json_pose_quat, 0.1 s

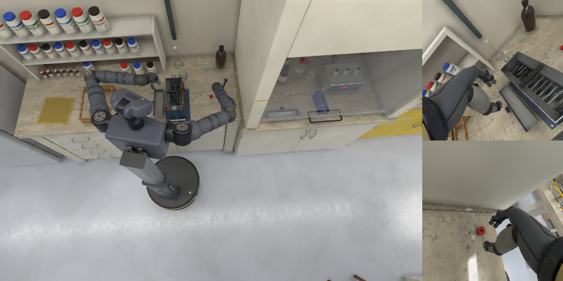R 523 -440 80, 0 0 -100, -35 -94 0, 44, tips 15 18 124, 24 76 125, 6 76 125, -10 40 66, -21 39 60. L 470 80 312, 0 0 -100, -100 0 0, 46, tips 15 -16 124, 24 -77 126, 7 -77 125, -10 -40 66, -21 -39 60. Base. Camera -382 -475 1690, 35 7 -93, 18 -98 -1
{"right": {"position": [0.523, -0.440, 0.080], "rotation": [0.002, -0.984, 0.178, 0.002], "gripper": 0.044, "thumb": [0.015, 0.018, 0.124], "index": [0.024, 0.076, 0.125], "middle": [0.006, 0.076, 0.125], "ring": [-0.010, 0.040, 0.066], "little": [-0.021, 0.039, 0.060]}, "left": {"position": [0.470, 0.080, 0.312], "rotation": [0.002, -0.707, 0.708, 0.000], "gripper": 0.046, "thumb": [0.015, -0.016, 0.124], "index": [0.024, -0.077, 0.126], "middle": [0.007, -0.077, 0.125], "ring": [-0.010, -0.040, 0.066], "little": [-0.021, -0.039, 0.060]}, "base": [0.000, 0.000, 0.000]}

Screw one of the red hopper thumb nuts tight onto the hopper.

{"right": {"position": [0.520, -0.445, 0.065], "rotation": [-0.002, -0.981, 0.195, -0.001], "gripper": 0.043, "middle": [0.006, 0.075, 0.125]}}
